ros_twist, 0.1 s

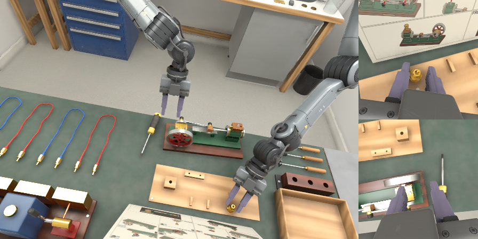R 358 -280 188, 42 0 -91, 0 -100 0, 42. L 598 -23 45, 63 -33 -70, -47 -88 0, 30. Base. Camera 836 -283 768, -61 5 -79, -9 99 13

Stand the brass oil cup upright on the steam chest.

right_twist: {linear: {x: 0.000, y: 0.000, z: 0.000}, angular: {x: 0.00, y: 0.00, z: 0.00}}
right_gripper: {position: 0.042}
left_twist: {linear: {x: 0.000, y: 0.000, z: 0.000}, angular: {x: 0.00, y: 0.00, z: 0.00}}
left_gripper: {position: 0.000}
cmd_vel: {linear: {x: 0.000, y: 0.000}, angular: {z: 0.00}}
